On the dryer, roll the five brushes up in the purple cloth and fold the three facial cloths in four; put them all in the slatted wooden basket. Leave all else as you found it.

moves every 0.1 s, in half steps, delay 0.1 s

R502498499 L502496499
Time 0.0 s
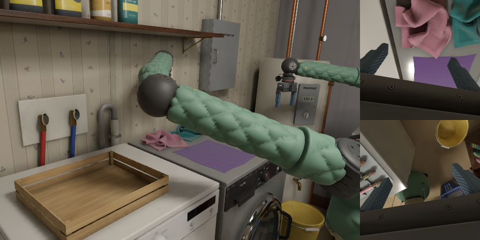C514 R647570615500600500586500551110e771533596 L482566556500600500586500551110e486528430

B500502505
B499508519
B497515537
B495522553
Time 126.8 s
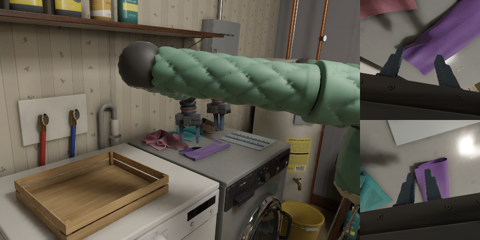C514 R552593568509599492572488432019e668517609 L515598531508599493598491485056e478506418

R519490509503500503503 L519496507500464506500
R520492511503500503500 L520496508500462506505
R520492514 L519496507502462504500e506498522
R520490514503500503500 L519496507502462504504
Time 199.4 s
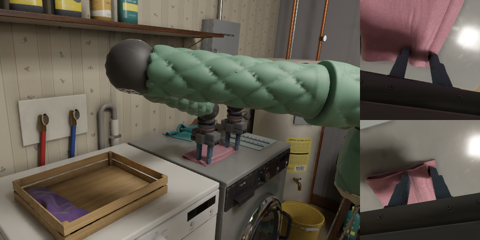C514 R563608544500600500574500433038e667523609 L527608504499600501574501433038e475507398

hold
hold
hold
R503486500 L501484499499500499500
R503474500 L500472497499498499500
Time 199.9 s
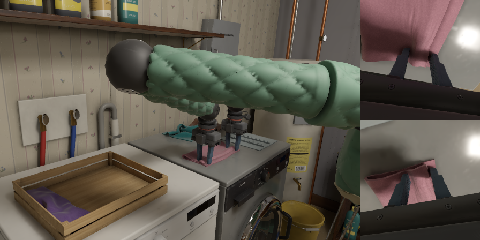C514 R564607544500600500574500433038e667523609 L527607504500600500574500433038e475507398

R503468500 L500468497499496499500
R503472500 L503472497500494500500
R503474503 L501480499500492500500
R504478504 L500488500500490500500
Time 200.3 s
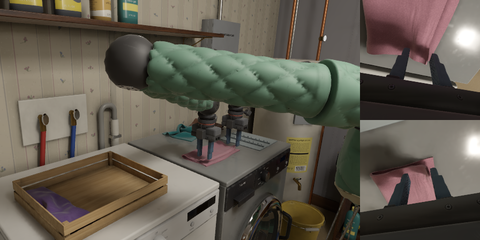C514 R564602544500600500574500433038e669520609 L527602504500600500577500436038e475504397

R504480507 L499492501500486500500
R506482511 L499492501500482500503e500498508
R506482514 L499492501500480500500
R508484515 L499492501500478500500
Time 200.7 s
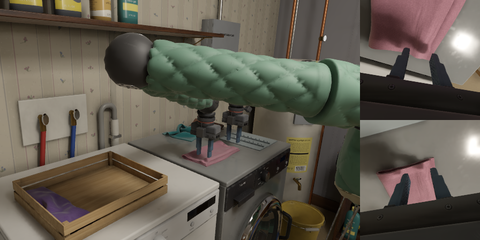C514 R565598546500600500574500433038e671519609 L527601504500600500584500445041e475503397

R509484520 L497492500500474500500
R508484521 L496492502500472500500
R508484524 L497492503500470500500
R508484527 L496494504500468500503
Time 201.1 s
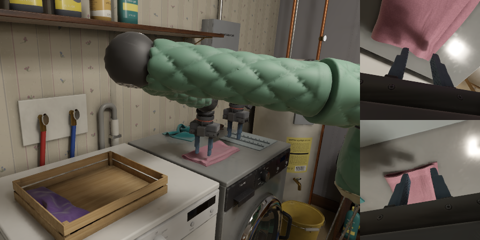C514 R566596551500600500574500433038e675517610 L526600505500600500593500463041e475504396

R508484529 L496494504500466500500e502500513
R508486527 L494496503500464500500
R508486529 L494494503500464500500
R508486529 L494494503500464500500
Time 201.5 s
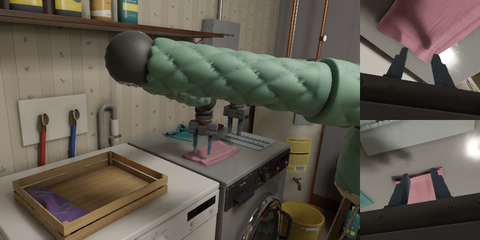C514 R567593557500600500574500433038e680517610 L524599506501600500599499487044e475503397

R507488531 L496494504499464501500
R505488530e510494501 L495496506499462501503
R505488530 L495496506500462500500
R505486530500500500497 L494496503500462500500
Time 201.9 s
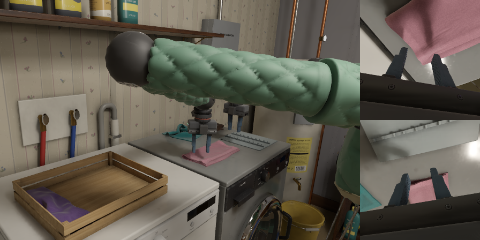C514 R568591564500600500574500433038e684515611 L523599507500600499599500514047e475503397

R505488530 L496498502500464500500e500502508
R504486528 L496496502501466501500
R502488527 L494496503501466501500
R501488525 L494496503500466500500
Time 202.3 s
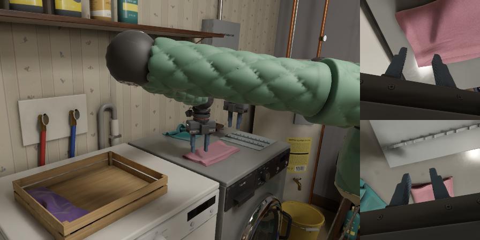C514 R569589570500600500574500433035e687515611 L522598508500600500593500538047e475503398

R499488524 L496498504500466500500
R496488524 L497500503500468500500
R495488526 L499500504500468500500e500502514
R495490526 L500502506500468500500
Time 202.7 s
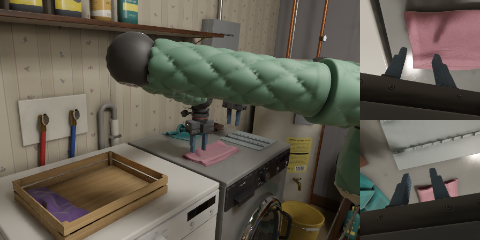C514 R568587576500600500574500433035e689514611 L521599509500600499581500559047e475503399

R492490526 L500502508500468500500
R494490524 L500504506500470500500
R495492514 L500500503500480500500
hold
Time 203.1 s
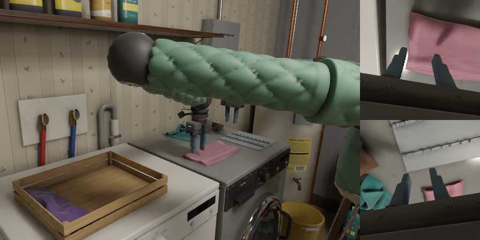C514 R567586581500600500574500433035e689514611 L521600511500600499568500574047e475504400

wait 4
R500496497
hold
hold
R500496497 L501508499
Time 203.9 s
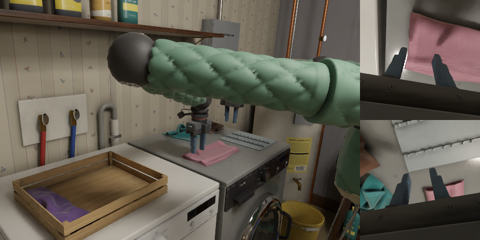C514 R567586581500600500574500433035e689514611 L521600511500600499567500574047e475504400

L503518500501500501500
L501522501
L500522503501500501497
L502520504e501514520
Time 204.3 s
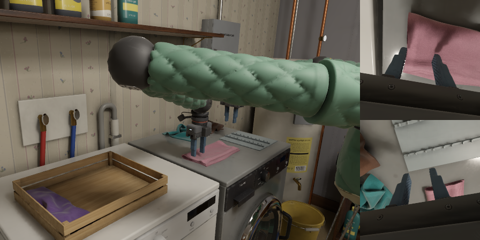C514 R567586581500600500574500433035e689514611 L521604512500600500567500574047e475506402

L503518503e500510517
Re484498499 L503510500
L500504497
hold
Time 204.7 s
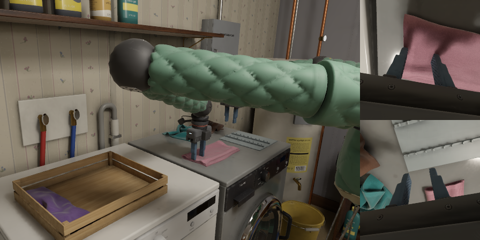C514 R567586581500600500574500433035e688513611 L521607512500600500567500574044e475506403

hold
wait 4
L501500499
hold
L500502497
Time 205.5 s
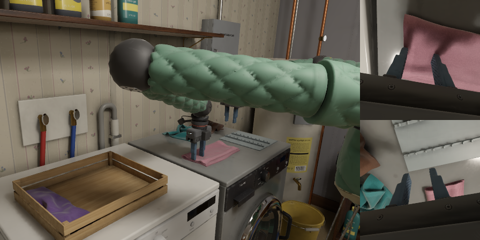C514 R567586581500600500574500433035e689513611 L521607512500600500567500574044e475507403

hold
L500502497
L501502499500500500496
hold
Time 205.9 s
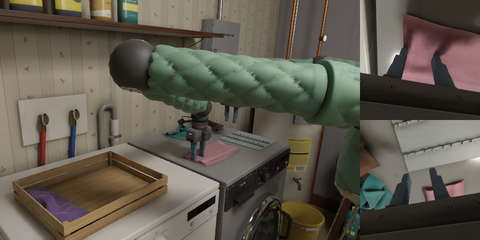C514 R567586581500600500574500433035e689513611 L521608512500600500567500574044e475507403

L503502500
L504502501500500500496
L506502503
L506502503500500500496
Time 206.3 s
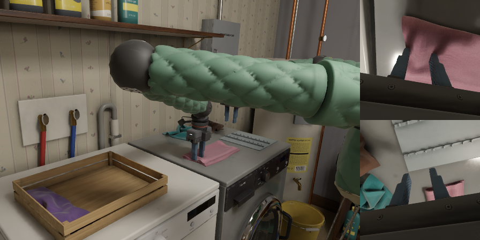C514 R567586581500600500574500433035e688513611 L522608513500600500567500574036e475507404

L506502503
L507502501500500500496
L507502501
L506502503500502500496
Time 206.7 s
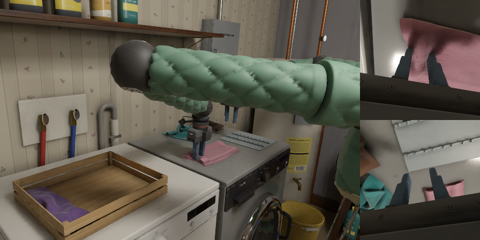C514 R567586581500600500574500433035e688513611 L522608514500600500567500574028e476507405

L506504503
L506502503500500500496
L506502503
L504504501501500499496
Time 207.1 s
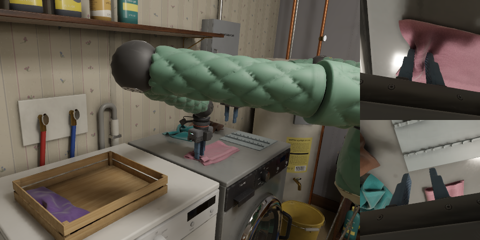C514 R567586581500600500574500433035e688513611 L523608515500600500567500574020e476507407

L504502501
L504502501500500500496
L506502503
L506502503500500500496
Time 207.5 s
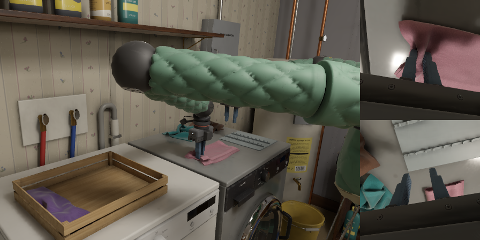C514 R567586581500600500574500433035e688513611 L524608515500600500567500574013e476508408

L506502503
L504502501501500501497
hold
hold
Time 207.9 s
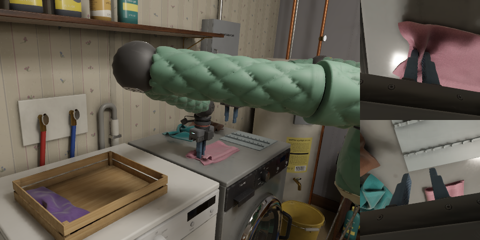C514 R567586581500600500574500433035e688513611 L524608516499600500567500574009e476508408

hold
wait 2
L501496496500500497500
L501490496
L498484496
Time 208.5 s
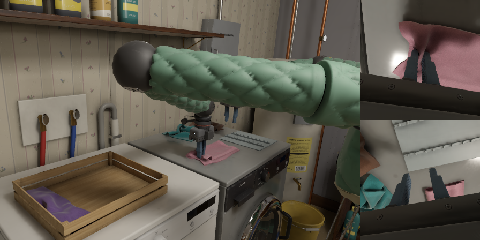C514 R567586581500600500574500433035e688513611 L524608516500600500567500574009e476508408

L498478496
L498472493
L498470493
L495464490
